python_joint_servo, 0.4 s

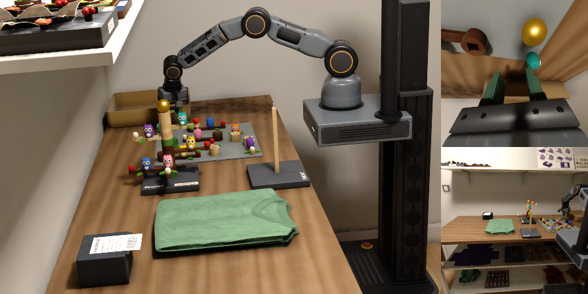R joints 10 57 64 -19 50 67, 666 -149 903, 13 -28 -95, 91 42 0, 41. Torso joints 524. Base. Camera 525 2159 1594, -1 -94 -34, -100 4 -8
arm.servo_j([0.167, 1.001, 1.116, -0.334, 0.873, 1.164])
arm.gripper.move(0.041)
torso.move(0.524)
base.move(0.000, 0.000, 0.000)

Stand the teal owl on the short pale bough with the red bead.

arm.servo_j([0.146, 1.141, 0.900, -0.415, 0.862, 1.091])
